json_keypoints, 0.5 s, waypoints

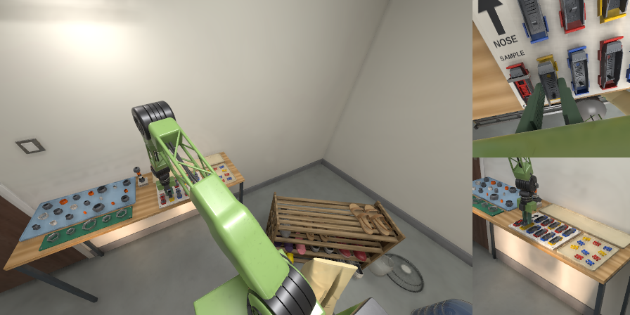R 883 243 39, 0 0 -100, 0 -100 0, 25. Base. Camera 17 155 930, 71 -36 -61, -45 -89 0
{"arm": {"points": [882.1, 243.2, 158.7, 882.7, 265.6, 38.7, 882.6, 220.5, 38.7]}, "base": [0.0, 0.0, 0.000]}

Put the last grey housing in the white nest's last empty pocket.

{"arm": {"points": [881.5, 243.5, 145.9, 882.1, 263.9, 25.9, 881.9, 222.8, 26.0]}, "base": [0.0, 0.3, 0.000]}
